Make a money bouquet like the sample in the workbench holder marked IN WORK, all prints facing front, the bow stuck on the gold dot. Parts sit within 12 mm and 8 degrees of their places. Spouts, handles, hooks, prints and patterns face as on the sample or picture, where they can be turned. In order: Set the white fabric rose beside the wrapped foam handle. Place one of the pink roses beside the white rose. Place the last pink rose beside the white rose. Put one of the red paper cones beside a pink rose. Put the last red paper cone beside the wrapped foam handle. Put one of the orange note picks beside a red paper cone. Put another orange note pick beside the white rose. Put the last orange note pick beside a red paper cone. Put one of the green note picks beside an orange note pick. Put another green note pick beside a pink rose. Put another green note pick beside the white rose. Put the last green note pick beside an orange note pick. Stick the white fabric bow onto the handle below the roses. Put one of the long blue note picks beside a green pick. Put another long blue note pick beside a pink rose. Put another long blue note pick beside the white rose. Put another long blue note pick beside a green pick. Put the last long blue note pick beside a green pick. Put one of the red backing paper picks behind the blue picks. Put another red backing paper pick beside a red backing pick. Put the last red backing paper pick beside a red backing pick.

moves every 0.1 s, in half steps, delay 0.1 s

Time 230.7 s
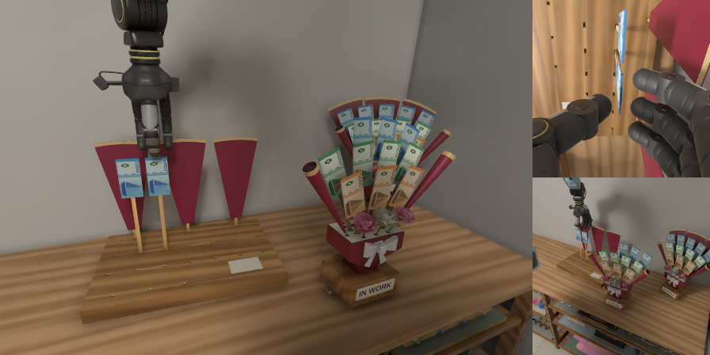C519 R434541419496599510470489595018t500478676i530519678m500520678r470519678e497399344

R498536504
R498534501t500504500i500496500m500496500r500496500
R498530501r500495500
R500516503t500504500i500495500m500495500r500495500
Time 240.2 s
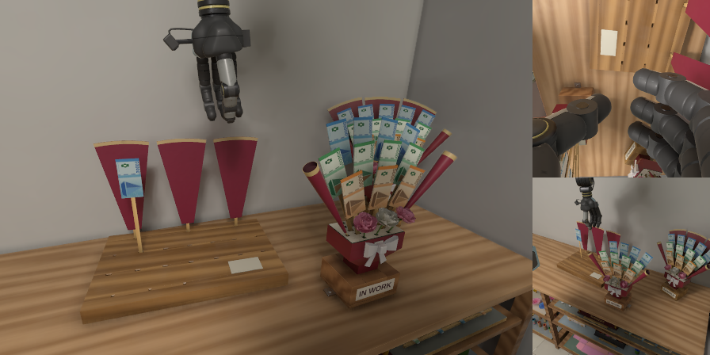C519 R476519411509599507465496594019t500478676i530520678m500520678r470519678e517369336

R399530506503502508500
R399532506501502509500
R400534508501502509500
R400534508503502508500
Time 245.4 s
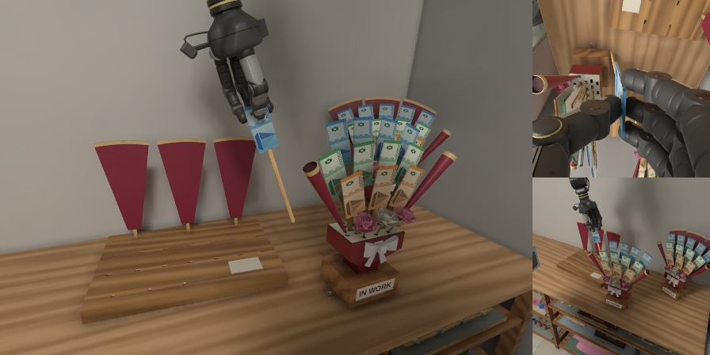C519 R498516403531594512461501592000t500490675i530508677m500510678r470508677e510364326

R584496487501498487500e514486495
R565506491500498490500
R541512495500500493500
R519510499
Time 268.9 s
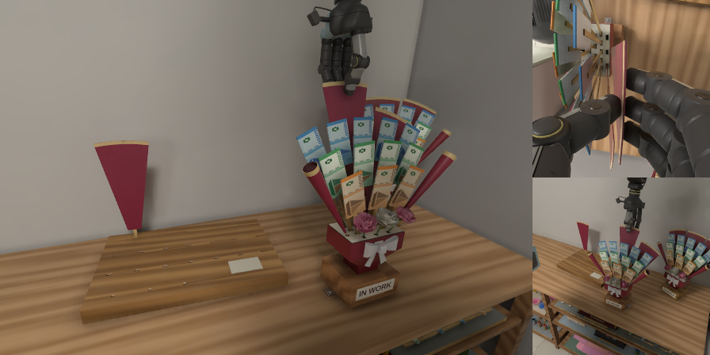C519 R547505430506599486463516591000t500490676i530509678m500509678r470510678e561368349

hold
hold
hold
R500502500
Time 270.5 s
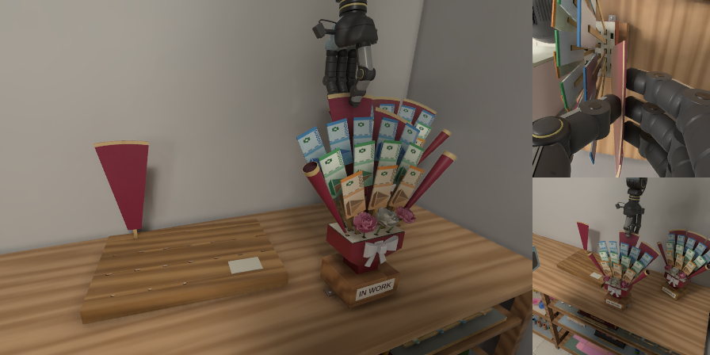C519 R550511428506599485463516591000t500490676i530509678m500509678r470510678e563369350

R499508498
R500508497
R500510497
R502510499
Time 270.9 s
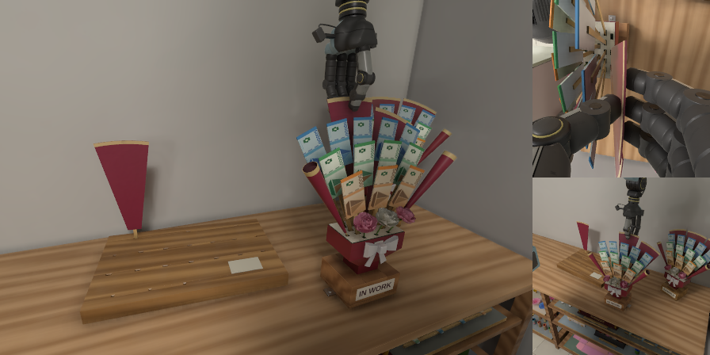C519 R549513427506599485463516591000t500490676i530509678m500509678r470510678e562370351

R502508499
R500508497
R502510496
R500510497
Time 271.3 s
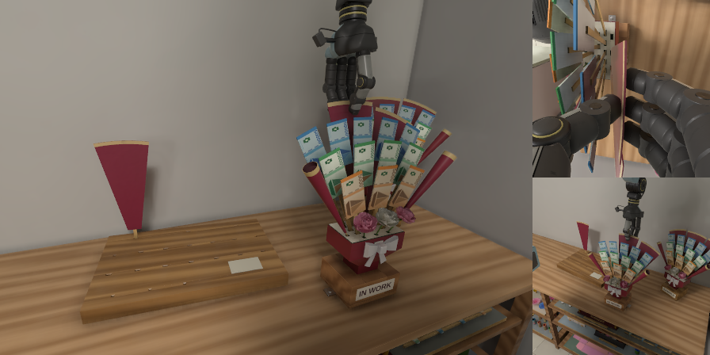C519 R550515427506599485463516591000t500490676i530509678m500509678r470510678e562371351

R500510497
R500510497
R502510496t500514493i500492496
R502510496
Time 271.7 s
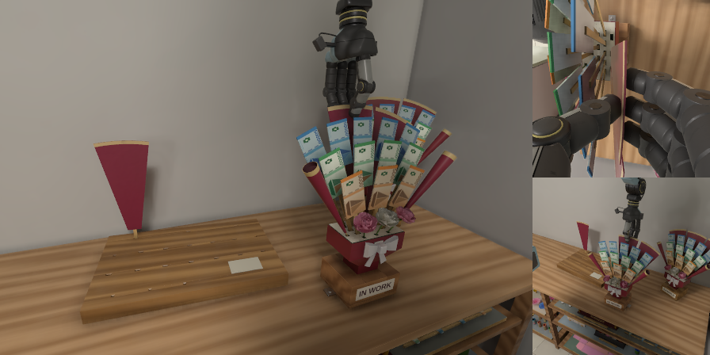C519 R550518426506599485463516591000t500490676i530509678m500509678r470510678e562371352

R500510497
R500512497
hold
hold
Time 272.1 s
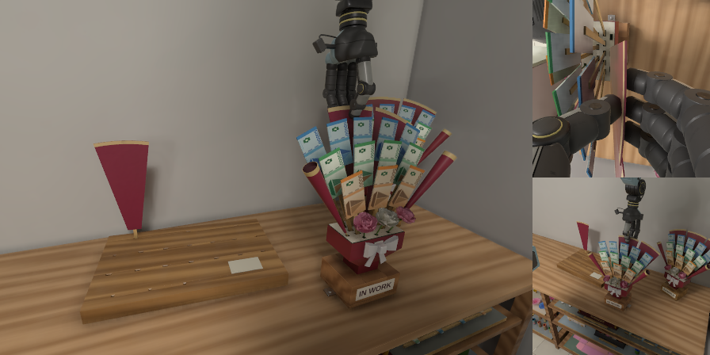C519 R550518426506599486463516591000t500490675i530509677m500509678r470510678e562372352

R500506497t500513495i500493497m500492497
R499502498t500506498i500497499m500496499r500497499
R500502500t500500499i500500501m500499500r500501500
R500502500t500500499i500501500m500501500
Rt500499500
R499500498t500501500i500499499m500499499r500499500
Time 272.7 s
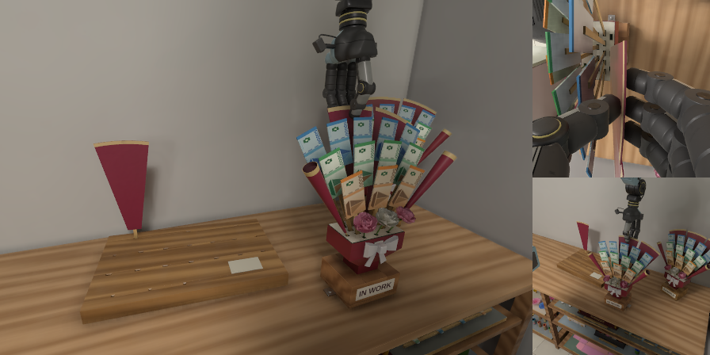C519 R550518426506599485463516591000t500488676i530510678m500510679r470511678e562372352

R498490501t500500499i500500499m500500499r500501500
R498476504t500496500i500504500m500504500r500504500
R493452507t500491500i500510500m500510500r500509500
R483434510503500500500t500489500r500509500
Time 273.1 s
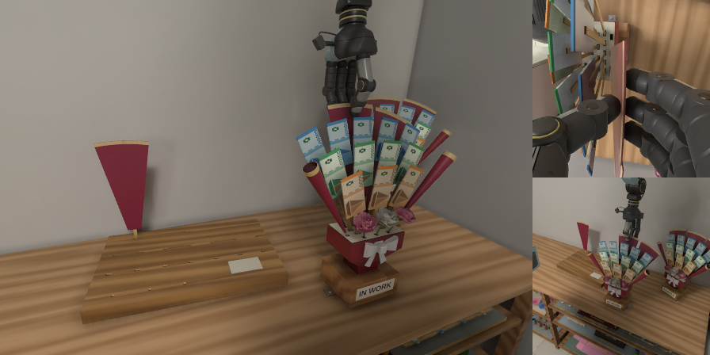C519 R550516427506599485463516591001t500487675i530511677m500512678r470512678e562371351

R451438511t500493500r500505500
R417456505504502502500t500497500m500502499r500501500
R397480505506502501500
R392496504506502501500
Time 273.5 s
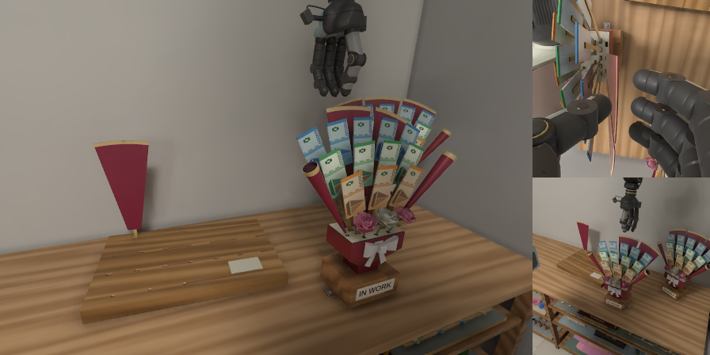C519 R539504428505599488463513592019t500478676i530520678m500520678r470520678e558366347

R392508504504502502500
R395512504505502504500
R394516502507502503500
R392518501507502503500
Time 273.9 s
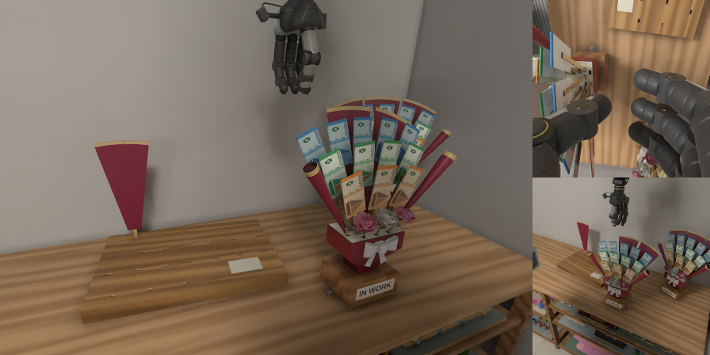C519 R516504429504600491464510593019t500478676i530520678m500520677r470520678e547368347

R392520501507502503500
R395522504507502503500
R396524503505500504500
R394524502505500504500
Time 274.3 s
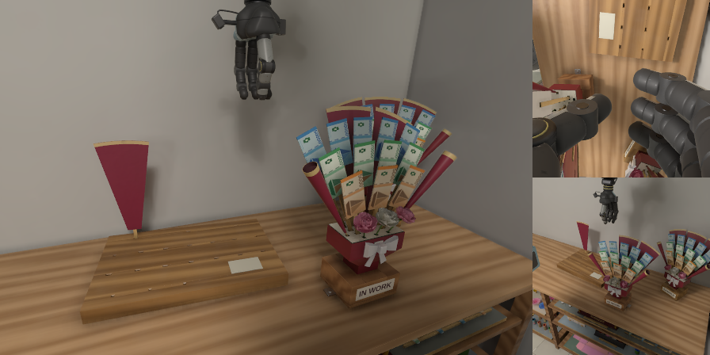C519 R492509430503600495466505594019t500478676i530520678m500520677r470520678e534374348

R394524502507502503500
R395524501507502503500
R395526501507502503500e448542503
R396526503507502503500
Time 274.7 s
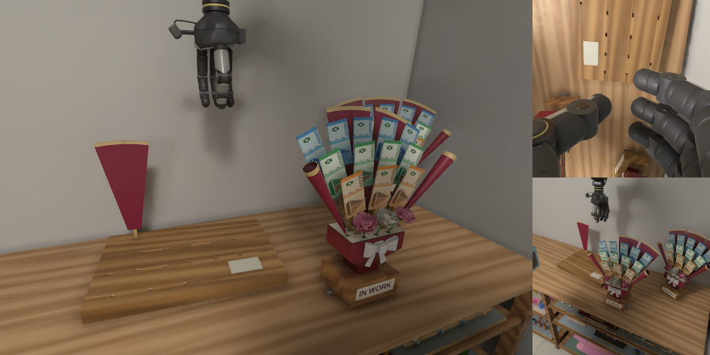C519 R469514430501600499467501594019t500478676i530520678m500520677r470520678e521382349

R396526503507502503500
R395526501507502503500
R395528501507500503500
R396528503505500504500
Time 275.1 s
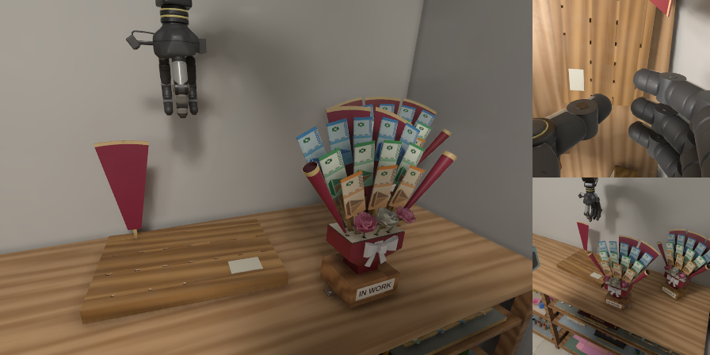C519 R446520431500600503468497595019t500478676i530520678m500520677r470520678e508394349

R396530503506502505500
R399530503508502504500
R405530502
R418530502506502501500
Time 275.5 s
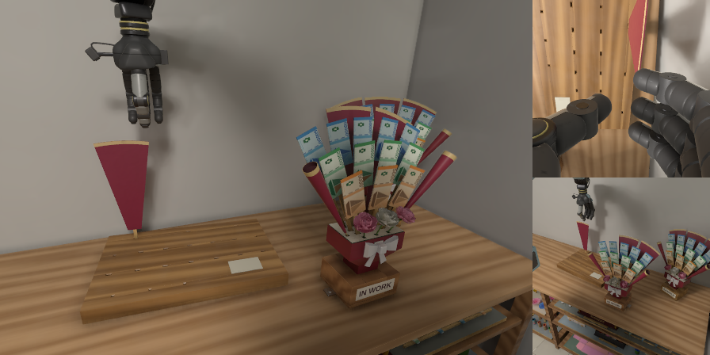C519 R423526431498600507469493595019t500478676i530520678m500520677r470520678e495410347

R442526505505502504500
R464520504
R484510502
hold
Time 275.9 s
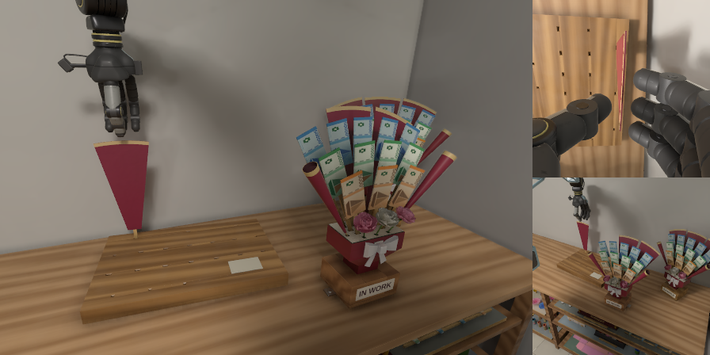C519 R409532432497600509470490595019t500478676i530520678m500520677r470520678e487425346

hold
hold
hold
hold
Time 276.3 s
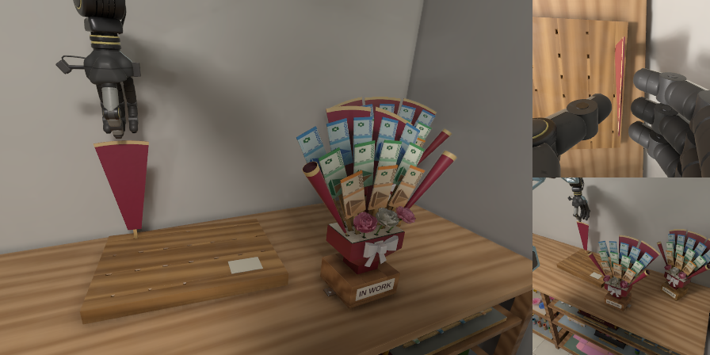C519 R408532432496599510470490595019t500478676i530520678m500520677r470520678e487426346

R500516503
R500530503
R501540504
R501540504t500501500i500499500r500499500
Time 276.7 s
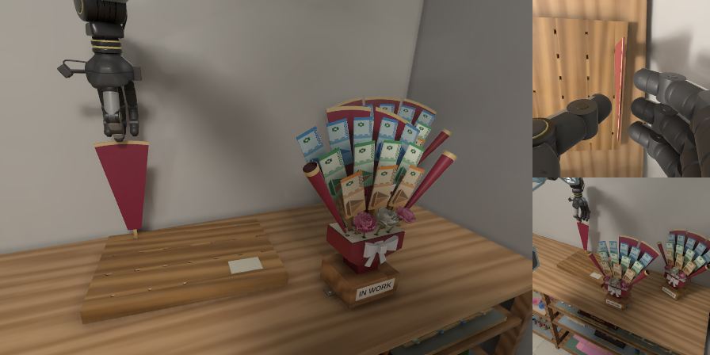C519 R408535432496599510470490595019t500478676i530520678m500520677r470520678e486429346

R501536504t500505500i500496500m500496500r500496500
R500530503r500496500
R500516503t500505500i500496500r500496500
R500504500t500505500i500496500m500496500r500496500
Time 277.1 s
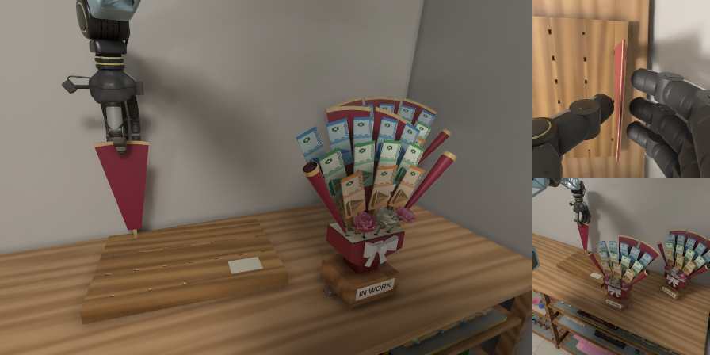C519 R408544433496599509470490595013t500481676i530517678m500517678r470517678e486436347

R502500499t500505500i500496500r500496500
Rt500505500i500496500m500496500r500495500
Rt500505500i500496500m500496500r500495500
R500496500t500505500i500496500m500496500r500495500
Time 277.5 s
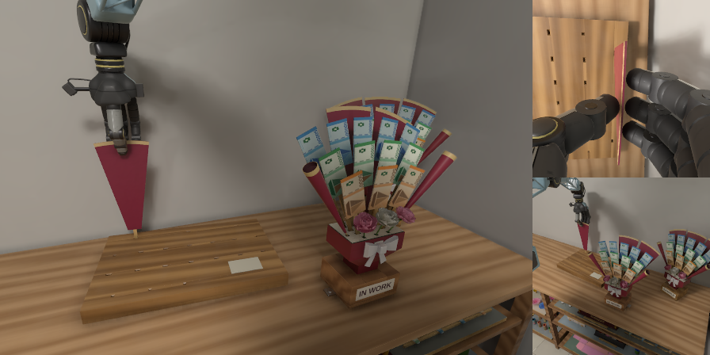C519 R408544433496599510470490595004t500487676i530513678m500514678r470512678e486437347

R500476503t500499500i500496500m500496500r500499500
R499454506t500499500i500501500m500496500
R498444504t500504498i500499499m500500499r500498499
R500450500t500511496i500496498m500498499r500495498
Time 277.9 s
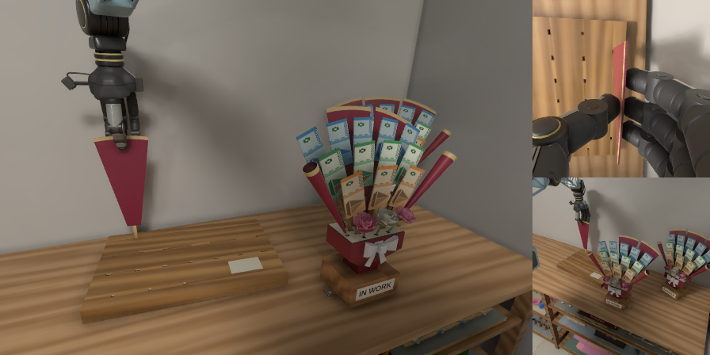C519 R408539434496599510470489595000t500487676i530510678m500510678r470510678e486434347

R500470500t500516493i500493497m500495498r500492497
Rt500516493i500492497m500493497r500491497
hold
hold
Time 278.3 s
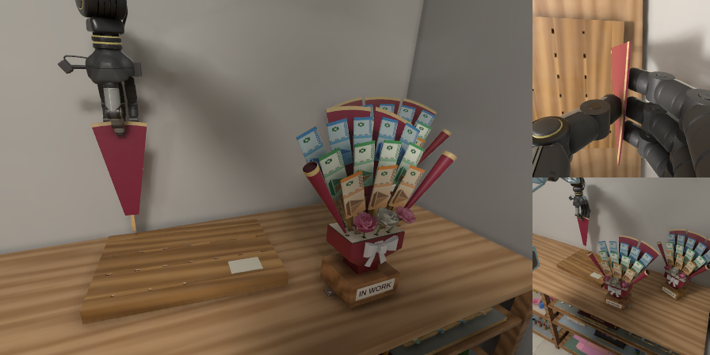C519 R408532434496599510470490595000t500490676i530511678m500510678r470509678e486430346

R515486497500498497500
R534474493499498496500i500492497
R562466487497498492500
R584466484497496490500
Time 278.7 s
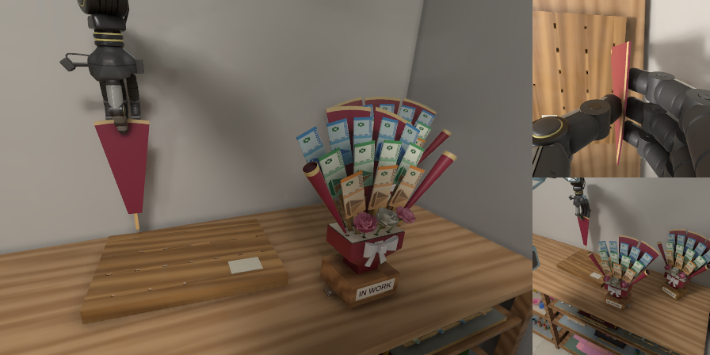C519 R411530433498600510469490595000t500490676i530510678m500510677r470509678e488424346

R596466480496496488500
R601468479495496486500
R602472481495496486500
R602474481495496486500
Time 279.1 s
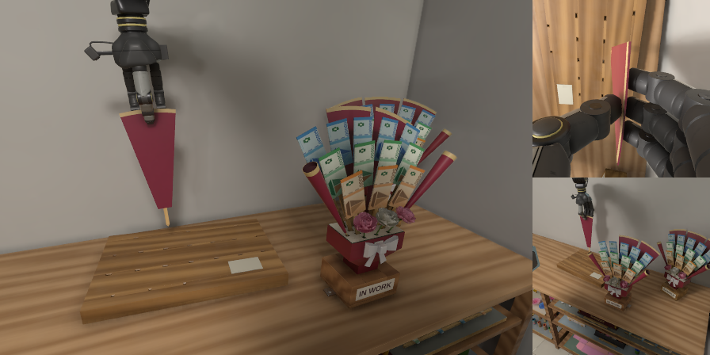C519 R431523429505600508466495594000t500490676i530510678m500510677r470509678e495403345

R603474478495496486500
R601474479495496486500e539442492
R602476481495494486500e537448493
R603478483494496485500e535452490
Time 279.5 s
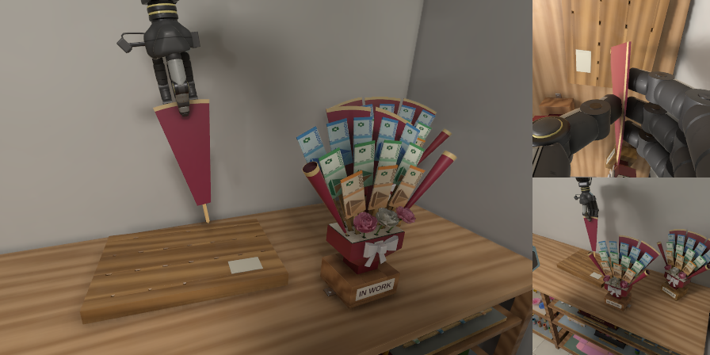C519 R451518425513599506463499593000t500490676i530510678m500510677r470509678e504388343

R601480479496496483500e531456488
R603480478497496485500e530458486
R604480480495496486500
R602480481495496486500
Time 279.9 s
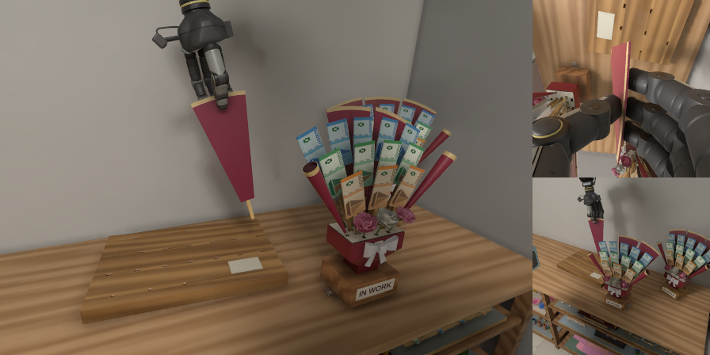C519 R476513421524597504459506591000t500490676i530510678m500510677r470509678e511377340

R602484481495496486500
R601488479495496486500
R595494481496496488500
R583498485496496488500
